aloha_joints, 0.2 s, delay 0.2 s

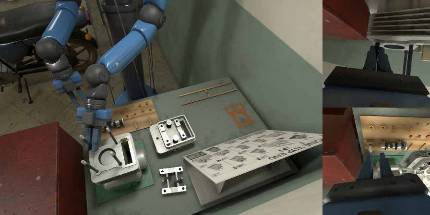R joints 5 -25 117 12 -70 -30, 366 -197 145, 39 16 -91, -38 92 0, 21. L joints -40 14 76 -29 -42 37, 592 -115 206, 78 -22 -59, 27 96 0, 10. Torso joints 822. Base. Camera 803 72 714, -54 9 -84, 15 99 1
[-0.693, 0.243, 1.326, -0.509, -0.739, 0.642, 0.10, 0.090, -0.430, 2.038, 0.212, -1.228, -0.516, 0.22, 0.822, 0.000, 0.000, 0.000]

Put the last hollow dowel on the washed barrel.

[-0.697, 0.233, 1.336, -0.502, -0.731, 0.634, 0.00, 0.088, -0.432, 2.040, 0.211, -1.227, -0.514, 0.22, 0.822, 0.000, 0.000, 0.001]
